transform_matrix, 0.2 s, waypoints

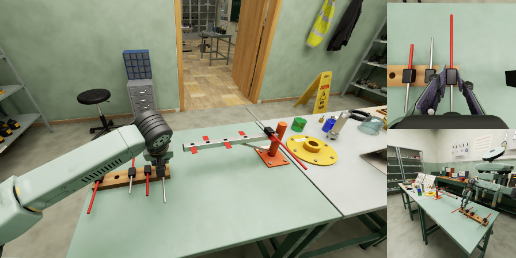R 672 44 854, 45 3 -89, 7 -100 0, 23. Base. Camera 243 -12 1295, 80 -11 -58, -14 -99 0
matrix: 0.888 0.069 0.454 0.672 0.061 -0.998 0.031 0.044 0.455 0.000 -0.890 0.854; gripper: 0.023
base: 0.000 0.000 0.000

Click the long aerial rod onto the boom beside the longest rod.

matrix: 0.889 0.069 0.453 0.674 0.064 -0.998 0.027 0.025 0.453 0.005 -0.891 0.939; gripper: 0.000
